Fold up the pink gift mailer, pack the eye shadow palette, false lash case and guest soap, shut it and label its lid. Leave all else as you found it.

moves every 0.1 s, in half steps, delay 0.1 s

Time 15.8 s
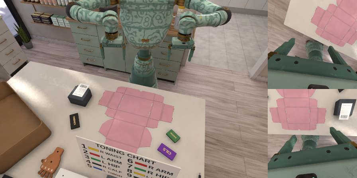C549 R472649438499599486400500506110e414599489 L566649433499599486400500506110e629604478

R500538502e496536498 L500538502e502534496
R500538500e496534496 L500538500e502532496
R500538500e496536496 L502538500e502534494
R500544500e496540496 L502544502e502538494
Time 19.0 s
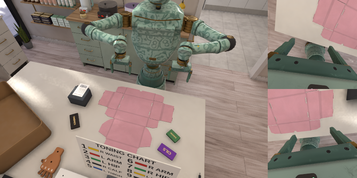C549 R480688450497599486402500521110e424635502 L573688430497599486402500521110e643638460

B493535470
B495526477
B497516486
hold
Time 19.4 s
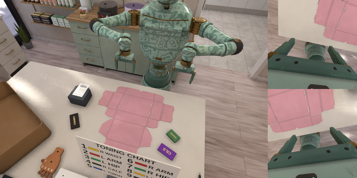C549 R486688456495599487404500529110e436635513 L577688428495599487404500529110e650638451

hold
hold
hold
hold
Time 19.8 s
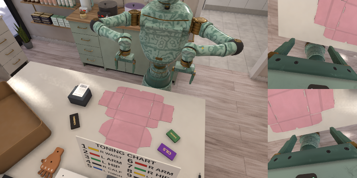C549 R486688456496599487404500529110e437635514 L577688428496599487404500529110e650638450

R477516477492500502478 L487516472492500502478
R452534452486500505460 L470534443486500505460
R434548436482500507465 L459548422482500507461
R429550427478500507462 L457552414478500507461
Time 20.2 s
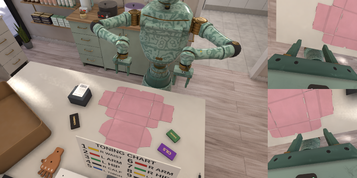C549 R480693449493598480404499529060e436638515 L573693420493598480404499529059e648641449

R427552427476500507500 L457554412476500507500
R425552427476500507475 L455552410474500509475
R425552427476500509500 L455552408474500509500
R425552425474500509495 L455554410476500509495
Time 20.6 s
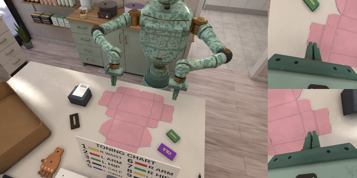C549 R464705433489593465404500530004e436648516 L563705401489593464404500529002e639651446

R427554425474500509500 L457556412476500509500
R429556429476500507500 L457558414476500507500
R438564436484500505500 L463566425482500505500
R448570444 L470572439
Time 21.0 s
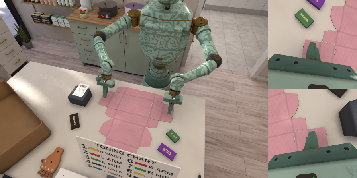C549 R449717417485586451405500530000e438658514 L554717382485585450404500529000e627661446

R469566463496500502500 L483566459
R487558480 L493554480
R496542492 L498540492
R498530496 L500528496
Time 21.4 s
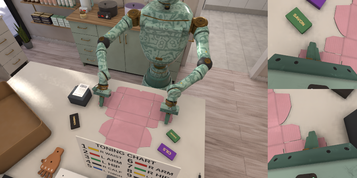C549 R444731410484585449405500530000e445665508 L551731375484584449404500530000e615668448

R500516498 L500516500
hold
hold
R513508528504500498500e479492521 L513510528504500498500e532498497
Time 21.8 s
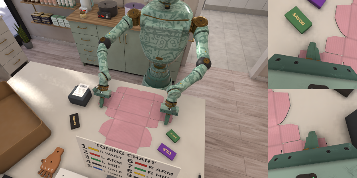C549 R444732410484584448405500530000e447667508 L551731374484583447404500530000e614669448

R526504557506500498500 L528504559508500496500
R543502584512500496500 L543502586512500496500
R551504596514500497500 L551502596514500497500
R551504592514500495500 L551504596516500495500
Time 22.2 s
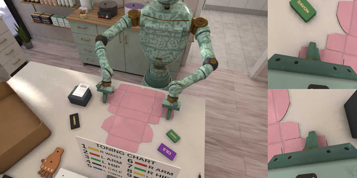C549 R450732422485586452405500530000e440665514 L557732387484586451404500530000e625669448

R549504590514500495500 L549504590516500495500e564488508
R549506590516500495500 L549504590516500495500
R547506590516498495500 L549502588516500495500
R537504571512498496500e487488524 L538504569512500494500
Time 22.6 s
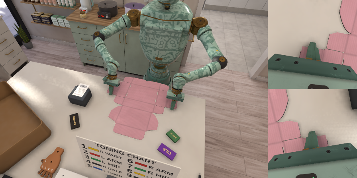C549 R459732440487590459405500530000e435664524 L567732406487590459404500530000e640667451

R524504545510500496500 L522502545508500496500
R511504522 L511502522506500498500
hold
hold
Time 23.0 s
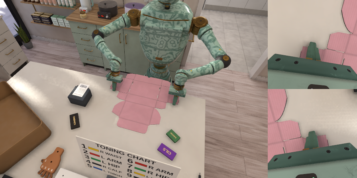C549 R463732448489592464405500530000e433662528 L571732413488592464404500530000e646666453

R502504504
R504498504502500500510 L500500502502500500500
R510464504502500500508 L494494494510502508500
R524430507502500498526 L489488486517506521500
R555440524506500498500 L487488486523508529500
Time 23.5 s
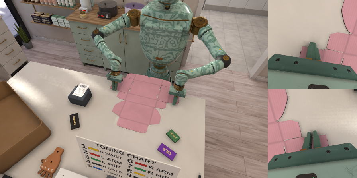C549 R464730449489593464404500530006e432661528 L570732413486593467405496530000e646666453

R584472543512500496540 L486492491527508535500
R598494552514500497528 L486494491529508539500
R602502554512500496540 L486496491529508539500
R604506556512500496529 L486496491529508539500
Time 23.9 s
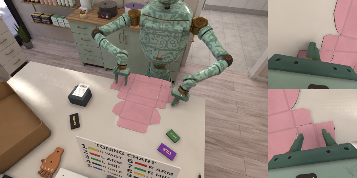C549 R479722457491595471405500530063e434658523 L567730411462592486411468532000e650667455

R604506558514500495514 L486496493529508539500
R604504556514500495500e538502439 L488496492529508539500
R602506556512500496500 L488496492529510537500
R598514554508500498500 L488496494529510537500
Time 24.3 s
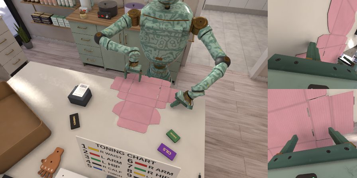C549 R501723469494598480405500530102e440660512 L565730409437578508426438526000e648672456

R590526547 L488496496527508535500
R557552530 L492498498517504523500
R522572509
R500566496 L498498502500500502500
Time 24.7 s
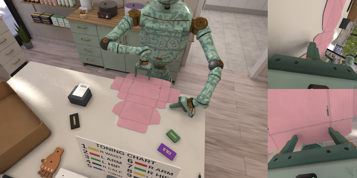C549 R519729479494598483405499530102e451665502 L563729407422558524445418517000e639678455

R496550492 L496498502
R496526494 L480500507
R498508498 L462500513
L451500518
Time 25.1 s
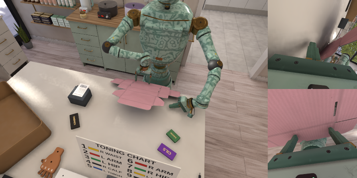C549 R519740478494598483405499530102e453672504 L561729408422557524446418517000e638679455

R498496500 L453500516
R500478506 L472500511
R502458506500500500500
R497448484
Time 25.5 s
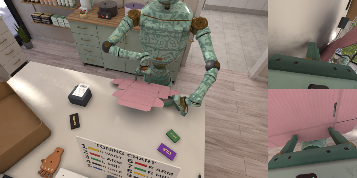C549 R519738478495598483404500530102e452671504 L551729411422557524445418517000e635680455

R488448458 L500500500
R478448435
R475452423
R471472413
